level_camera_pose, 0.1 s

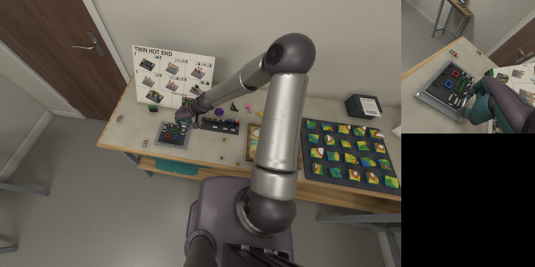R -85 742 439, 0 100 1, -98 0 19, 9, tips 16 30 124, 15 63 125, 6 45 63, -10 42 56, -22 42 51. Base. Camera 791, 0 88 47, 100 0 0
R479685360500600501402500519009t500500500i500500500m500500500r500500500l500500500 B500500500

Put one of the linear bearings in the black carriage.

R479686360501600500401501517000t501517495i503483495r499501500l501499501
